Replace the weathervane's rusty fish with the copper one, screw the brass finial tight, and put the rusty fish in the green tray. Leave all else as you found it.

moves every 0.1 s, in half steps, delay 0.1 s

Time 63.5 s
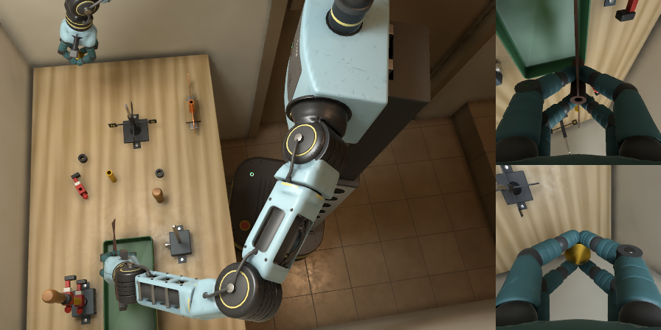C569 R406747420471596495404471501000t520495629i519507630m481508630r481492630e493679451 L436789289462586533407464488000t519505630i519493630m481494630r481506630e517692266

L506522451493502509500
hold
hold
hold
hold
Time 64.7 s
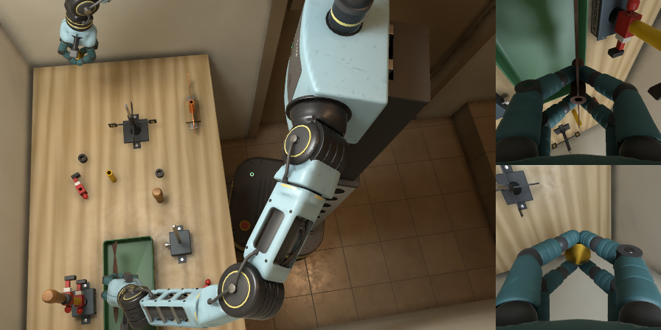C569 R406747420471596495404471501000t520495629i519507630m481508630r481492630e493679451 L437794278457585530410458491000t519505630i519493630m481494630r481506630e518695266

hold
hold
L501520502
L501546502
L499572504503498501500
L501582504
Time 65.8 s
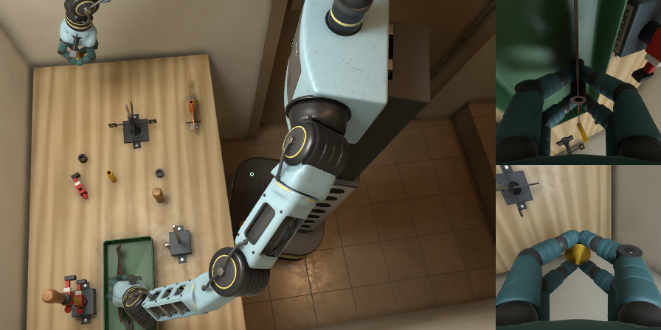C569 R406747420471596495404471501000t520495629i519507630m481508630r481492630e493679451 L436811279457585531410458490000t519505630i519493630m481494630r481506630e513711277

hold
hold
hold
Lt500491496i500515493m500515492r500484492
Lt500499500i500499500m500499500r500499500
Lt500502500i500498500m500498500r500502500
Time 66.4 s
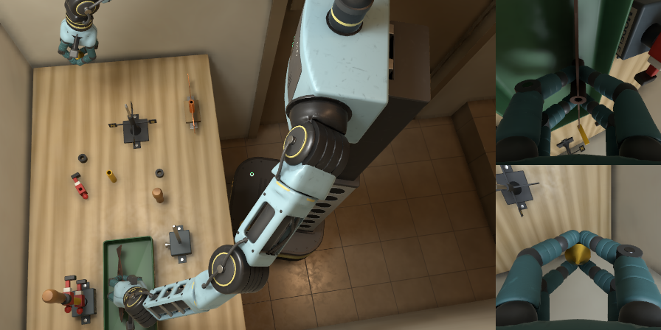C569 R406747420471596495404471501000t520495629i519507630m481508630r481492630e493679450 L436812278457585530410458490000t519505630i519493630m481494630r481506631e513711278

Lt500504500i500496500m500496500r500504500
Lt500511500i500490500m500490500r500511500
Lt500514500i500487500m500487500r500514500
Lt500510500i500491500m500490500r500510500
Li500496500m500495500r500505500
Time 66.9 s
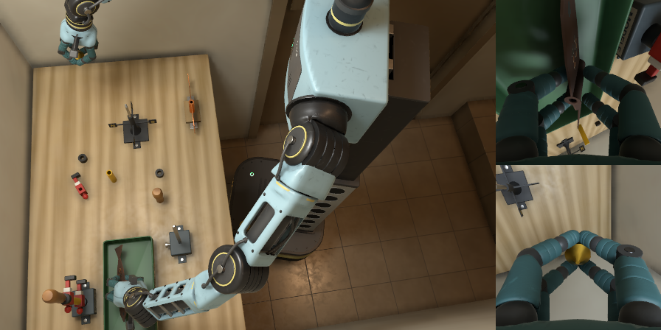C569 R406747420471596495404471501000t520495629i519507630m481508630r481492630e493679450 L436812278457585530410458490015t519515631i519484631m481485631r481515631e513712278

hold
hold
L503498503
L505498502
L510496503
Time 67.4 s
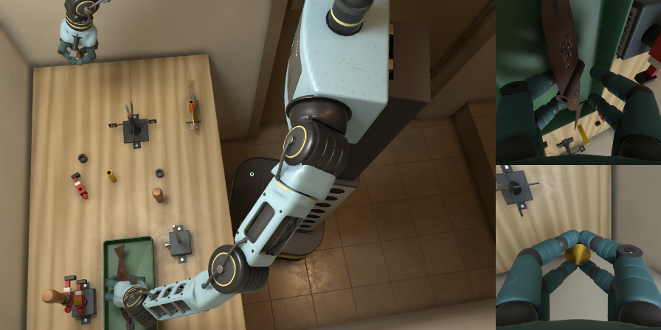C569 R406747420471596495404471501000t520495629i519507630m481508630r481492630e493679450 L436812278457585530410458490024t519520631i519480631m481480631r481520631e513712278

L514494503
L518492504
L523492504
L523488504
L525482504
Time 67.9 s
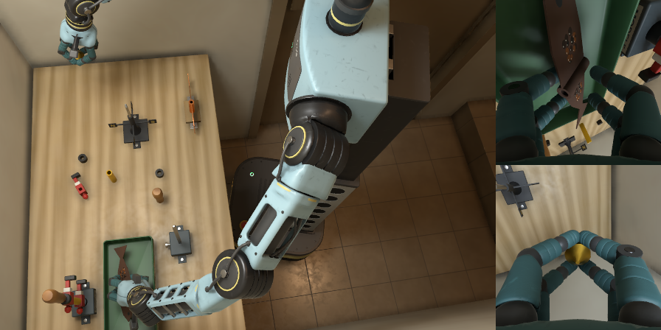C569 R406747420471596495404471501000t520495629i519507630m481508630r481492630e493679450 L439812279457585530410458490024t519520631i519480631m481480631r481520631e515710275

L521470505
L517452505
L512430517499500498500
L514408538500502494500
L512406570504504488500
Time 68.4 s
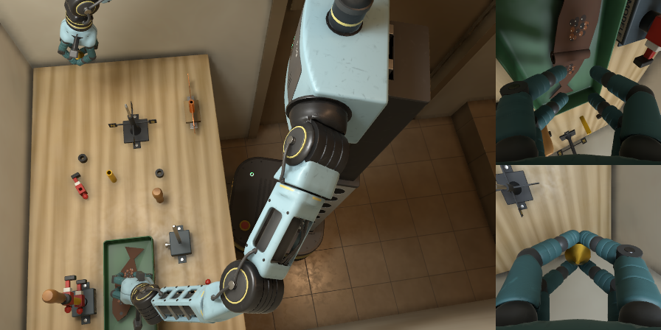C569 R406747420471596495404471501000t520495629i519507630m481508630r481492630e493679450 L442803280457585530410458490024t519520631i519480631m481480631r481520631e519702269

L509420603508506482500
L504440630511506479500
L500456647513508476500e459488517
L498464654512508474500
L501470655512508474500
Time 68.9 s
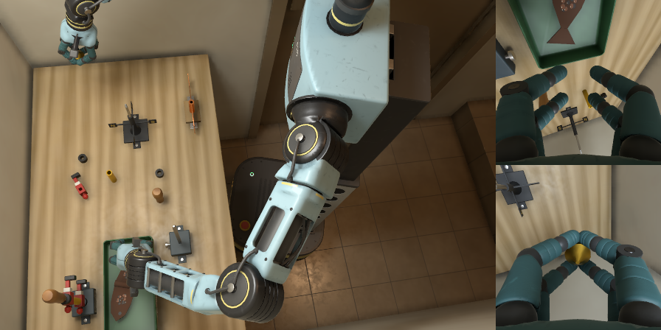C569 R406747420471596495404471501000t520495629i519507630m481508630r481492630e493679450 L443790303469588536405470491024t519520631i519480631m481480631r481520631e517691265

L507474655510506475500
L514478657509506478500
L520480656508504480500
L526486654505502483500
L534492654503500486500
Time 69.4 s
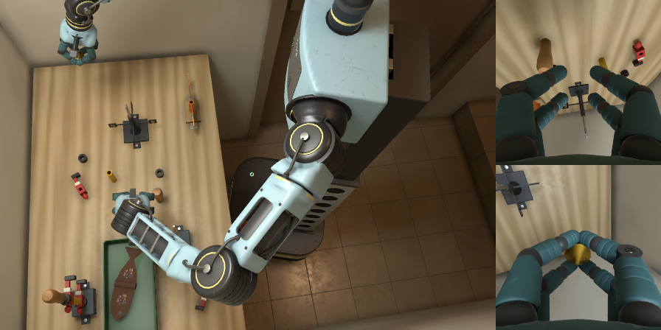C569 R406747420471596495404471501000t520495629i519507630m481508630r481492630e493679450 L445785335485589543401487493024t519520631i519480631m481480631r481520631e506693272

L542496651500500487500
L550500650498498490500e445516567
L556504648497496492500
L561508646495496493500
L567512644494494494500
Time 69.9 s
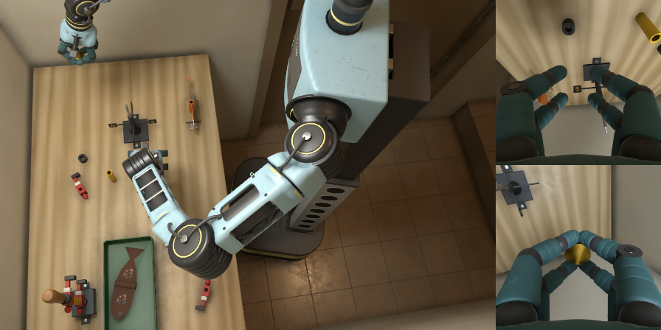C569 R406747420471596495404471501000t520495629i519507630m481508630r481492630e493679450 L453786365492590543400495492024t519520631i519480631m481480631r481520631e495697285

L567512644494494496500
L569514643494494496500
L569514643494494496500
L569514643494494496500e483538623
L567512639493494498500e490534627
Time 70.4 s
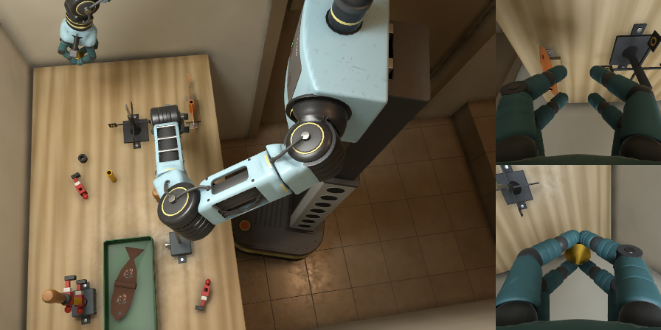C569 R406747420471596495404471501000t520495629i519507630m481508630r481492630e493679450 L466789394494592538401499489024t519520631i519480631m481480631r481520631e488705304

L563512633493494498500e499528628
L557510616495494498500
L546508592497496497500
L532504561497498499500
L520500531
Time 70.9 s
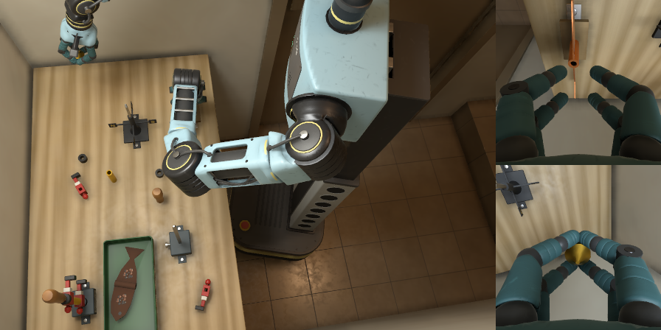C569 R406747421471596495404471501000t520495629i519507630m481508630r481492630e493679450 L478792420495594533401500485024t519520631i519480631m481480631r481520631e488711331

hold
hold
L502500499
hold
hold
L501522497
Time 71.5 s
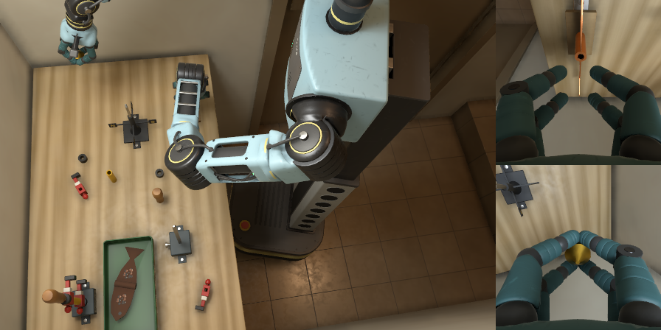C569 R406747420471596495404471501000t520495629i519507630m481508630r481492630e493679450 L479792422495594533401500485024t519520631i519480631m481480631r481520631e488712332

L498546494
L498568494503500501500
L498578494
L501576496
L503564497
